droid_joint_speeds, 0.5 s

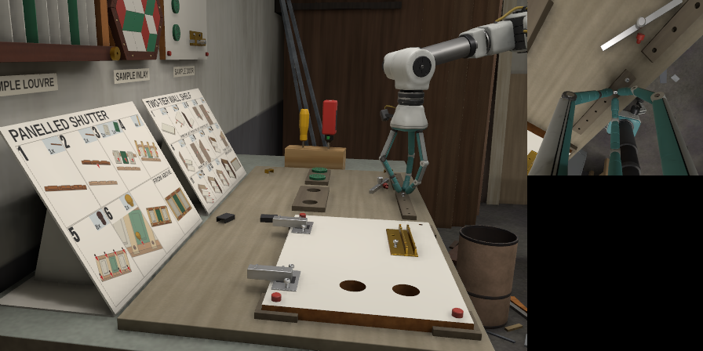R joints 80 118 -93 118 -92 76 15, 223 -529 50, 0 0 -100, -97 26 0, 12, tips 0 -12 200, 11 6 200, -11 6 200. Torso joints 376. Base. Camera 890 503 360, -28 -93 -23, -96 29 1

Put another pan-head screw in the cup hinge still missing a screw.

[-0.01, -0.02, -0.04, -0.01, -0.02, -0.05, 0.01, 0.93, 0.000, 0.000, 0.000, 0.000, 0.000, 0.000, 0.000, 0.000, 0.000, 0.000, 0.000, 0.000, 0.000]
